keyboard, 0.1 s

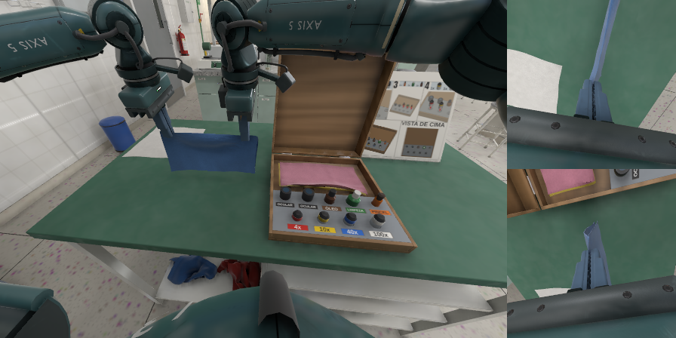R -20 202 370, 2 99 16, -8 16 -98, 2. L -216 202 387, 0 99 16, -9 16 -98, 2. Base. Head 6 40. Camera 1182, 0 64 77, 100 0 0

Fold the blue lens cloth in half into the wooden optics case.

R> d7 r1 w1 x2 L> d7 r1 w1 x2
